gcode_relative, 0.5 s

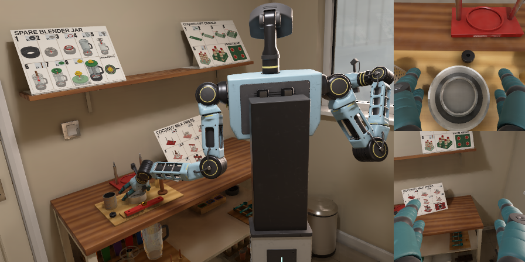R 340 -316 1341, 76 62 -20, 62 -78 -9, 112, tips 19 -66 131, 19 66 131, -19 66 131, -19 -66 131. L 195 630 911, 52 48 -70, 68 -73 0, 112, tips 19 66 131, 19 -66 131, -19 -66 131, -19 66 131. Base. Camera -1113 171 1588, 95 10 -29, 8 -99 -8

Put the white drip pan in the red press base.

T2 G91 G1 X0.0 Y0.3 Z-1.3
T2 M100 (middle) 0.0 8.1 2.1
T2 M100 (ring) 0.0 -9.0 1.5
